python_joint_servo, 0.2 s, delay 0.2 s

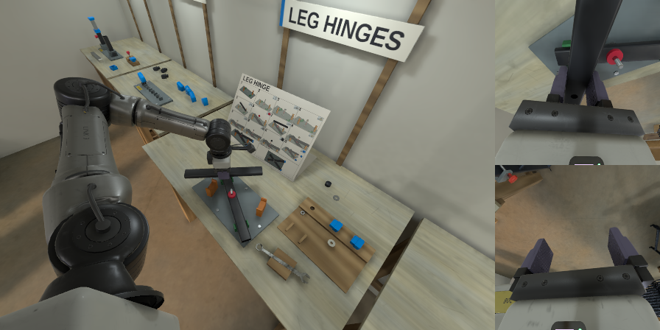R joints -32 95 46 141 103 -95 55, 299 -359 257, 0 0 -100, 0 -100 0, 94. L joints 66 103 -89 123 82 -69 2, 281 528 87, 0 0 -100, -32 -95 0, 33. Torso joints 262. Base. Head 68 49. Camera 189 72 648, 25 61 -75, 93 -37 0
right.servo_j([-0.563, 1.656, 0.799, 2.460, 1.800, -1.661, 0.954])
right.gripper.move(0.094)
left.servo_j([1.156, 1.805, -1.552, 2.142, 1.434, -1.198, 0.039])
left.gripper.move(0.033)
torso.move(0.262)
base.move(0.000, 0.000, 0.000)
head.move(1.187, 0.855)

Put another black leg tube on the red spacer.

right.servo_j([-0.558, 1.659, 0.803, 2.459, 1.808, -1.664, 0.955])
left.servo_j([1.181, 1.689, -1.481, 2.289, 1.409, -1.317, -0.100])
left.gripper.move(0.000)
torso.move(0.259)
head.move(1.185, 0.855)
